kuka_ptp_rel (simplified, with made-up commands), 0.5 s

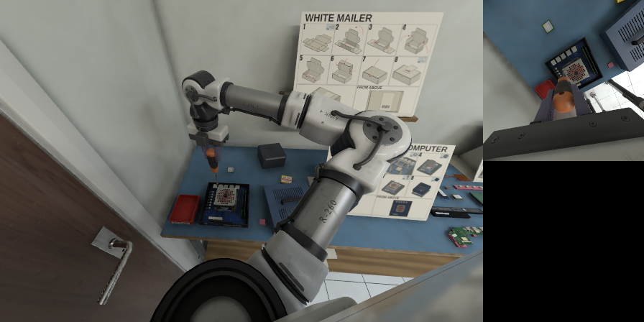R joints 67 111 -77 115 -66 93 89, 655 -42 248, 0 -1 -100, -62 -78 1, 31. Torso joints 677. Base. Head -16 45. Camera 248 -23 621, 68 -20 -71, -28 -96 0

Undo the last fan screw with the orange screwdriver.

PTP_REL {A1 -0.48, A2 -2.90, A3 0.40, A4 0.67, A5 -2.52, A6 1.29, A7 2.43}
GRIP(21.5)
SET_torso({t1 0.9})
